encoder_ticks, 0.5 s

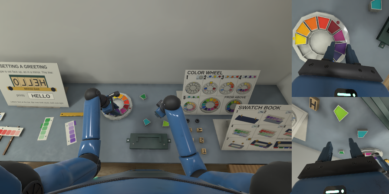R joints -18 0 111 0 -92 -27, 481 -88 107, 32 10 -94, -68 72 -15, 53. L joints 7 9 92 22 -96 101, 509 181 60, 10 -36 -93, -97 -25 -1, 36. Torso joints 735. Base. Head 0 57. Camera 101 0 848, 54 0 -84, 0 -100 0
1847,2048,3316,2049,1001,1744,53,2123,2145,3094,2298,951,3198,36,735,0,0,2048,2048,2697

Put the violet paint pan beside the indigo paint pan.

2048,1982,3381,2046,1013,1688,53,2124,2145,3093,2301,952,3197,26,735,0,0,2048,2049,2697
